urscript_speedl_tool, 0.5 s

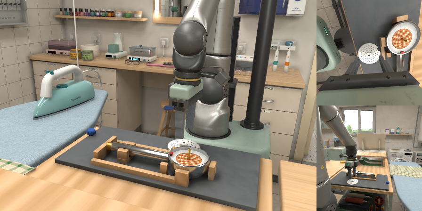R 75 290 664, 0 100 0, -45 0 -89, 59. Camera 1240, 1 33 94, 100 -2 0

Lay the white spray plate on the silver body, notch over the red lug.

speedl(in_tool([-0.001, -0.001, 0.016, -0.01, 0.00, 0.00]), a=5)
rq_move(167)
